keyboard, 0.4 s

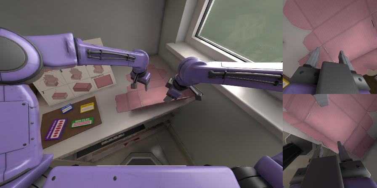R 145 398 302, -11 97 23, 51 -15 85, 49. L 1 428 399, 7 98 17, 88 2 -48, 63. Base. Head 0 52. Camera 499, 0 78 62, 100 0 0

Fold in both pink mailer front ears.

R> d39 f2 w10 e31 j9 x3 L> a14 r10 s36 i5 q33 l6 x7
